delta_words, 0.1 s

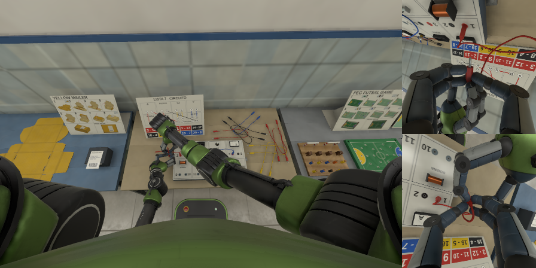R -187 845 333, -24 90 -36, -84 -38 -39, 2, tips 0 -10 144, 12 13 146, -12 7 145. L -184 863 324, 36 46 81, -93 17 32, 6, tips 0 12 128, 12 -12 130, -12 -11 130. Base. Head 0 62. Camera 1004, 0 88 47, 100 0 0

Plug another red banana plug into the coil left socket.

R down 1 tipaway 0 close 2t500513493i500485494m500492496 L right 0 tipaway 0 open 1t500501500i500499500m500499500 B500500500
